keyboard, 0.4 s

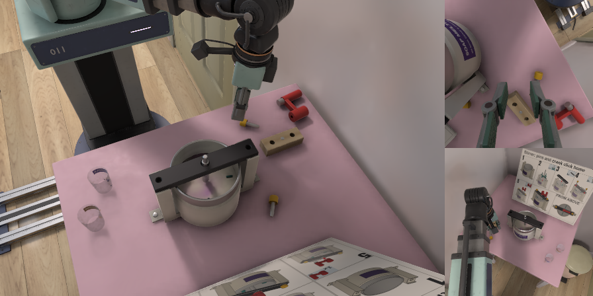R 49 545 459, -10 99 -4, 14 5 99, 32. Camera 1479, 2 84 55, 100 -3 0

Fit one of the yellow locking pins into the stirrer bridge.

> d8 f39 w23 i1 e8 l4
